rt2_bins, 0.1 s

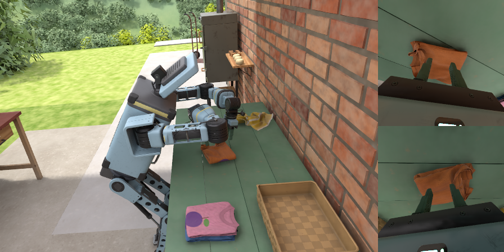R 356 1 889, 21 5 -98, -24 97 0, 43. L 498 39 893, -14 -3 -99, 24 -97 -1, 43. Base. Camera 308 -1426 1717, -3 89 -45, 100 -2 -9

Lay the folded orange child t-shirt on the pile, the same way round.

0 131 117 128 127 126 128 155 130 117 129 128 128 128 155 128 128 128
